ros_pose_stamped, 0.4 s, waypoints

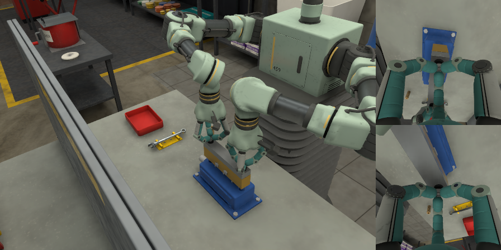R 468 34 168, 0 0 -100, 57 -82 0, 8, tips 0 -12 132, 11 6 132, -11 5 132. L 467 185 168, 0 0 -100, 79 61 0, 8, tips 0 13 132, 10 -5 132, -10 -5 132. Base. Camera 893 621 777, -40 -69 -60, -83 55 -7
right_pose: {position: {x: 0.4681, y: 0.0337, z: 0.1681}, orientation: {x: -0.954, y: -0.300, z: -0.002, w: 0.001}}
right_gripper: {position: 0.0078}
right_thumb: {thumb_x: 0.0000, thumb_y: -0.0118, thumb_z: 0.1317}
right_index: {index_x: 0.0106, index_y: 0.0058, index_z: 0.1317}
right_middle: {middle_x: -0.0107, middle_y: 0.0050, middle_z: 0.1315}
left_pose: {position: {x: 0.4668, y: 0.1852, z: 0.1679}, orientation: {x: 0.443, y: 0.896, z: -0.001, w: 0.002}}
left_gripper: {position: 0.0078}
left_thumb: {thumb_x: 0.0000, thumb_y: 0.0131, thumb_z: 0.1317}
left_index: {index_x: 0.0099, index_y: -0.0048, index_z: 0.1318}
left_middle: {middle_x: -0.0103, middle_y: -0.0050, middle_z: 0.1320}
base: {forward: 0.0000, left: 0.0000, turn_left: 0.000}

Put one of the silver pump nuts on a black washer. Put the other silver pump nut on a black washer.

right_pose: {position: {x: 0.4684, y: 0.0335, z: 0.1647}, orientation: {x: -0.971, y: 0.241, z: -0.001, w: 0.002}}
right_gripper: {position: 0.0000}
right_thumb: {thumb_x: 0.0000, thumb_y: -0.0096, thumb_z: 0.1304}
right_index: {index_x: 0.0075, index_y: 0.0030, index_z: 0.1298}
right_middle: {middle_x: -0.0076, middle_y: 0.0030, middle_z: 0.1298}
left_pose: {position: {x: 0.4670, y: 0.1850, z: 0.1653}, orientation: {x: 0.833, y: 0.553, z: -0.002, w: 0.002}}
left_gripper: {position: 0.0000}
left_thumb: {thumb_x: 0.0000, thumb_y: 0.0105, thumb_z: 0.1303}
left_index: {index_x: 0.0069, index_y: -0.0026, index_z: 0.1300}
left_middle: {middle_x: -0.0076, middle_y: -0.0034, middle_z: 0.1304}
base: {forward: 0.0001, left: 0.0000, turn_left: 0.000}
